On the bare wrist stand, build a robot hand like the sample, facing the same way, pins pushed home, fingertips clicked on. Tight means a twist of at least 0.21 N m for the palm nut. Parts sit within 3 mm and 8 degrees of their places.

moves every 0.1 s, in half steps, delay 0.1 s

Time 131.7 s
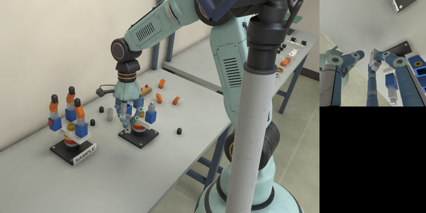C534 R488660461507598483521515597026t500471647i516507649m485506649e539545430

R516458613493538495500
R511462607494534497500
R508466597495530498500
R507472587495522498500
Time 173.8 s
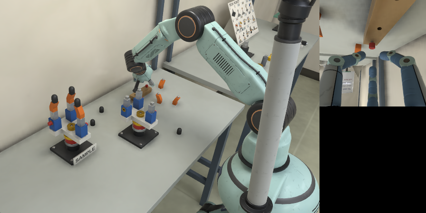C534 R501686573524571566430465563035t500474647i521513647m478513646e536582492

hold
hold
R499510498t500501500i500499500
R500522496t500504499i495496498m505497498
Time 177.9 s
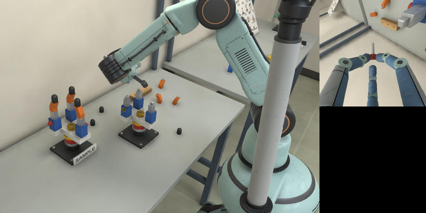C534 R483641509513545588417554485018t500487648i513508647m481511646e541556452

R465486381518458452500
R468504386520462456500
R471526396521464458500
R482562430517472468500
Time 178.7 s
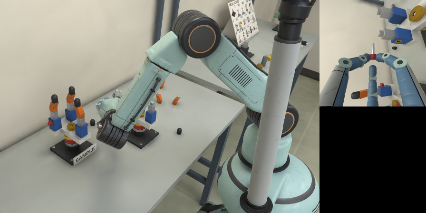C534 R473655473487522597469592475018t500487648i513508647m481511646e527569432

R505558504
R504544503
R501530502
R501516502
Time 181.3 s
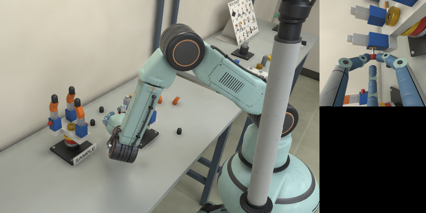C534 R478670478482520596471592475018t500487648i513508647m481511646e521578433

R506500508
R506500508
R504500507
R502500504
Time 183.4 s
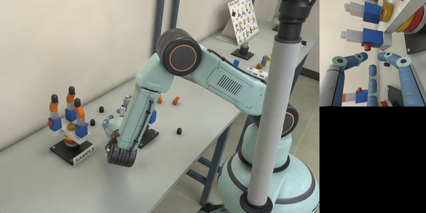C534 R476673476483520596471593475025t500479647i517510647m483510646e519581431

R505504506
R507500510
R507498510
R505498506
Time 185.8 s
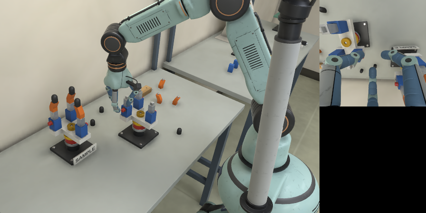C534 R479653471505600503405505469041t500472646i524514647m476514646e552549456

R512432514498502501500
R526432532500506500500
R547470559500514500500
R563516582499522498500
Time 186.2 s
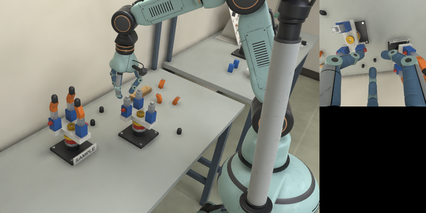C534 R482640474499600500404499474041t500472646i524514647m476514646e561544456

R570540592499528498500
R569548590502528499500
R570550588502528499500
R571550589502530499500
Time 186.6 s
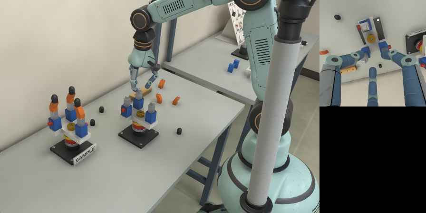C534 R496646493500600499400499492041t500472646i524514647m476514646e566543460

R569550590502530499500
R569550590502528499500
R569550590502528499500
R569550590502530499500
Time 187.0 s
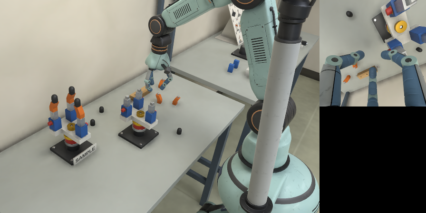C534 R511657513499600499401499514041t500472646i524514647m476514646e566545467

R569550590502530499500
R569550590502528499500
R566548583502526499500
R561544579501524497500
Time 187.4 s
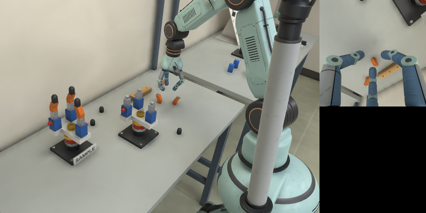C534 R526667532499600499406500535041t500472646i524514647m476514646e566549478

R552542570502518499500
R543540557502510499500
R530544536502506499500
R516546521
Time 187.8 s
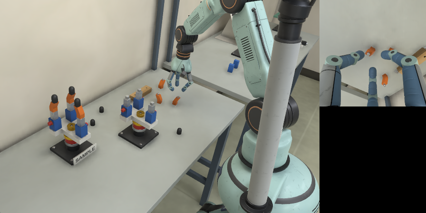C534 R537677547500600499412500548041t500472646i524514647m476514646e566555490

R506540508
R502528504
R500516500
hold
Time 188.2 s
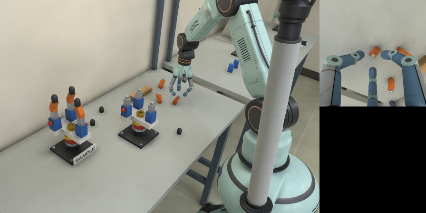C534 R540685550500600500413500549041t500472646i524514647m476514646e565560495

hold
hold
R500516500t500501500i497498499m503499499
R497532499500502500500t500507498i490494496m509495497
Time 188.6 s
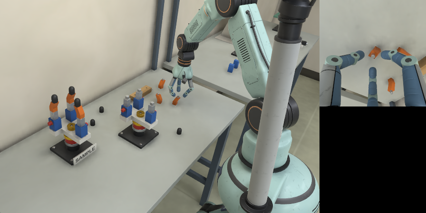C534 R540686550500600500413500549041t500472646i524514647m476514646e565560495

R497540499t500502500i496497499m504498499
R498538501500502500500t500508497i490494496m510494496
R500534500t500498501i505503502m496502502
R500524500i505503502
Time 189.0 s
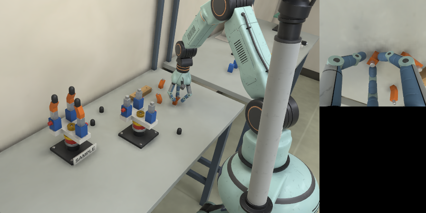C534 R539694550500600500413500550025t500477645i517509644m483510644e563564499

R502514499t500496502i507505503m493504503
Ri503502501
R500500500m499501500
hold
Ri495497501m505497501
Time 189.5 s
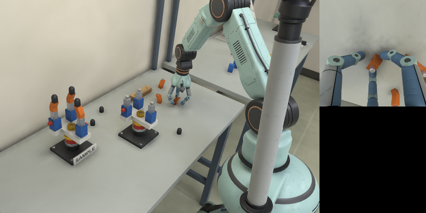C534 R539697550500600500413500550037t500474646i523513646m477513647e562566501

hold
hold
Ri495497500m505497500
Ri495497500m506497500
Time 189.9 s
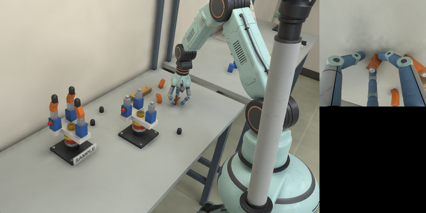C534 R539697550500600500413500550031t500474646i519511647m481511648e562566501

Ri494497499m506497499
Ri494497499m506496499
Ri493497499m507496498
Rm508497498
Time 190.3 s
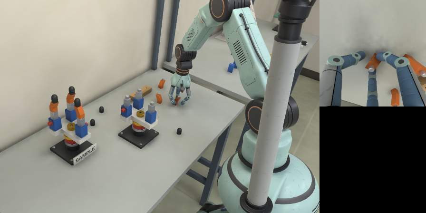C534 R539697550500600500413500550025t500474646i516508648m484508648e562566501

R500500500m507499498
hold
hold
R499484498
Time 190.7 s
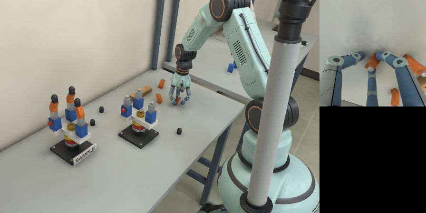C534 R539696550500600500413500550024t500474646i516507649m485507648e562566500

R495466494
R482454478
R467446463500502500500
R453438448
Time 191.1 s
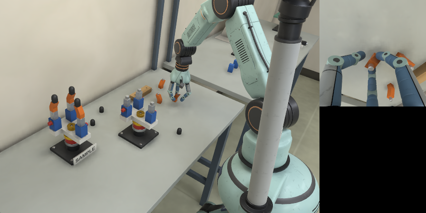C534 R537689547500600500414500550024t500474646i516507649m485507648e563562496

R444434436500502500500
R440430432498504501500
R439428430498504501500
R439428430498504501500
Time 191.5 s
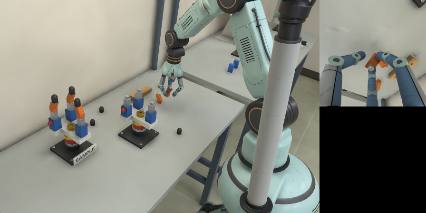C534 R525674533500600500415499552024t500474646i516507649m485507648e563553483

R439428430
R439426430498502501500
R440430432498504501500
R442434436496504502500
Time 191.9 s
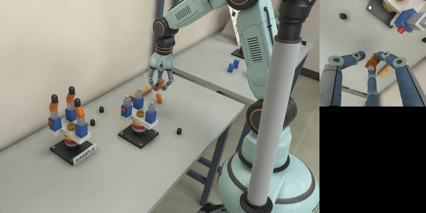C534 R511658518499600500416499554024t500474646i516507649m485507648e565546471

R447440442
R454446447498502501500
R460456453
R468480465
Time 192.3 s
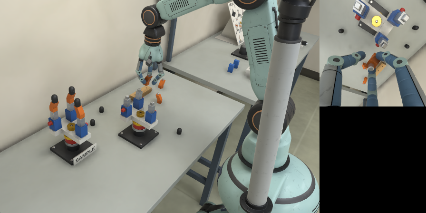C534 R501645505499600500417499556024t500474646i516507649m485507648e567543464

R475504474
R486520487498500501500
R495522496
R500514500
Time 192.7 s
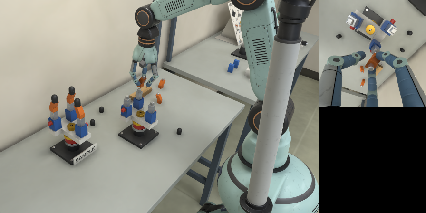C534 R496646500499600499417499556024t500474646i516507649m485507648e565544462

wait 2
R500500500
hold
R498504501497500499500
R496506502494500501500
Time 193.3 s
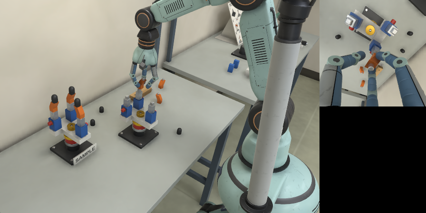C534 R496648500498600499417499556024t500474646i516507649m485507648e564544463

R496506502496500500500
R498506501
R500506500
R500508500
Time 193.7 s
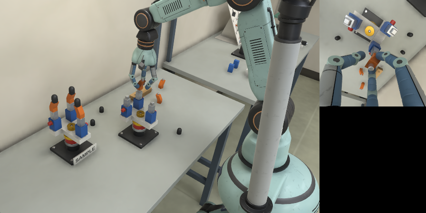C534 R496649501499600496417501556024t500474646i516507649m485507648e563545464

R500510500
R500512500
R500512500
R500510500
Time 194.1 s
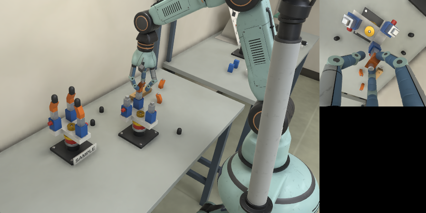C534 R496651501499600496417501556024t500474646i516507649m485507648e562545465

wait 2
Ri495499498m505500498
Ri498500500m502500500
R500500500t500499500i501501500m499501500
R500496500t500496500i503502500m497502500
R500484500t500494500i504503499m496503499
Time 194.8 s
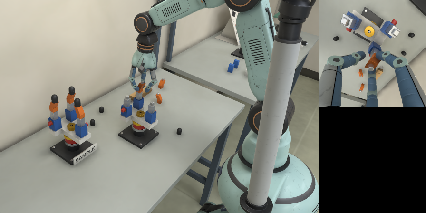C534 R496652501498600496417501556025t500474646i516507649m484507649e562546465

R499466503t500494500i512508498m488508498
R503450514t500499500i509507498m491507499
R505448531500498500500t500503500i505505498m494505499
R508488563500496500500m499502500
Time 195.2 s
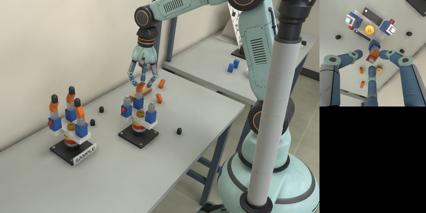C534 R496647501498600496417501556039t500468647i523511648m478511647e564544464

R512536593502492499500i499500500
R516566604502490499500m501500500
R519572603504488498500
R532578596504488498500
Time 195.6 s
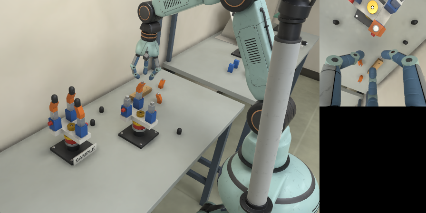C534 R498649519499600496414501552042t500471646i525515647m475514647e560549472

R542580589504488500500
R552578579504488500500
R557572567504490500500
R557566554504492500500
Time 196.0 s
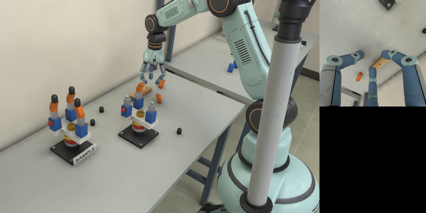C534 R507666539500600498410501544042t500471646i525514647m475514647e556558485

R553558545503492501500
R540550533
R530546523502498499500
R516538514
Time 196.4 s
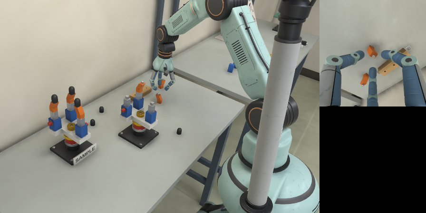C534 R518679549499600499408500539042t500471646i525514647m475514647e557563493

R505528506
R501516502
hold
hold
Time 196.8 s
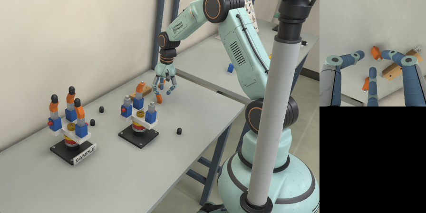C534 R520685551500600499408500539042t500471646i525514647m475514647e556566496

hold
hold
R500514500i498499500m501499500
R500530500t500505498i493496497m507496497
R500540500500498500500t500501500i499499500m501499500
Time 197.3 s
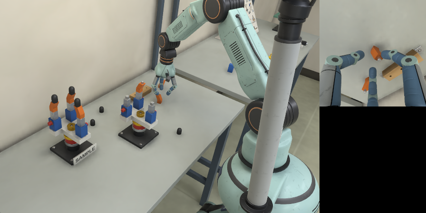C534 R520687551500600500408500539041t500471646i525514647m475514647e556566497

R498540501t500507498i491495497m509495497
R499532498t500498501i501501501m498501501
R500524500t500505499i493496498m507496498
R500514500t500498501i504502501m496502501
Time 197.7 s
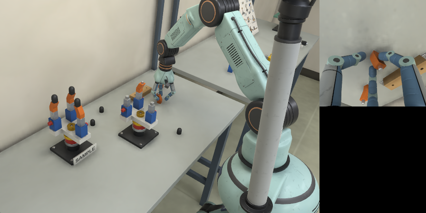C534 R520694551500600500407500538030t500476645i519511645m481511645e554571500

Rm497502501
Rt500497501
Ri503502501
Ri495497501m505497501
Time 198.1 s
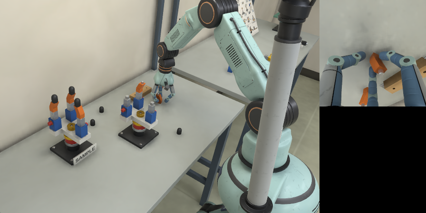C534 R520697551500600500407500538034t500475646i521512646m478512646e553572500

Ri495497501m505497501
hold
Ri495497501m505497501
Ri495497500m505497500
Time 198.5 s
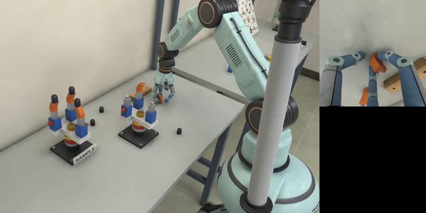C534 R520697551500600500407500538030t500474646i518510647m482511647e553572500

Ri494497499m506497499
Ri493497498m507496498
Ri492498498m508497498
hold
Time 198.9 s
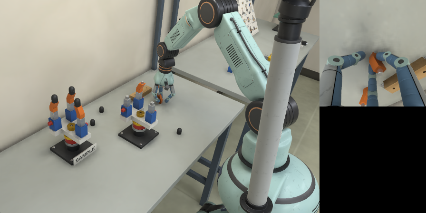C534 R520697551500600500407500538025t500474646i516508648m484508648e553572500

Rm508499498
hold
hold
R500482496
R502464487
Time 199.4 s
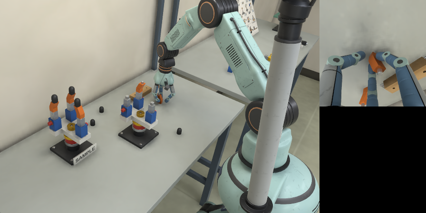C534 R520696551500600500407500538024t500474646i515507648m485507649e553572500

R504454464500502500500
R508452437
R509446414500504500500
R509440401500508500500
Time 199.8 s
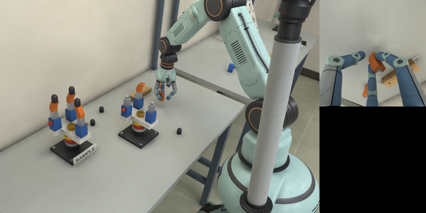C534 R521686541500600500408499539024t500474646i515507648m485507649e556563493

R510438393500510500500
R507436393498508501500
R501432394497508499500
R493430395497510499500
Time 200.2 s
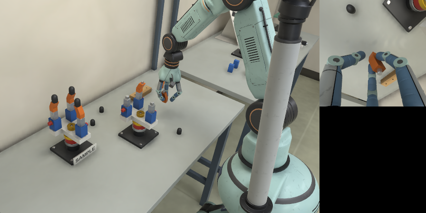C534 R523674521499600501410498544024t500474646i516507648m485507649e564549475

R482428399497510499500
R471424405497508499500
R463426416498508501500
R459430425498508501500
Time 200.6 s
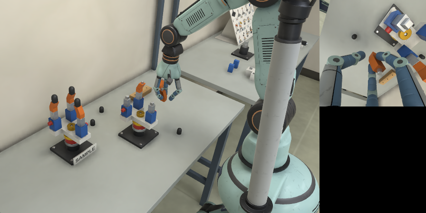C534 R519656497499600501414499551024t500474646i516507648m485507649e574540459

R458436436497506499500
R461446446497504499500
R466472457
R476498467498502501500
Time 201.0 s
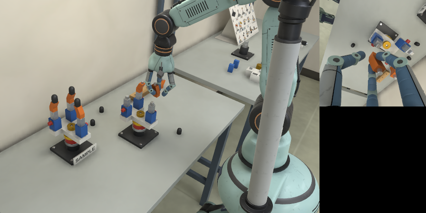C534 R511644485499600501416499554024t500474646i516507648m485507649e580537453

R485514481
R495520494
R500514500
R500506500
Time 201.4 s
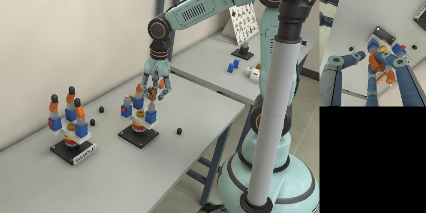C534 R508646480499600501416499555024t500474646i516507648m485507649e578538453

hold
R500500500
hold
R501504502499500498500
R499508503498498496500
R499510503
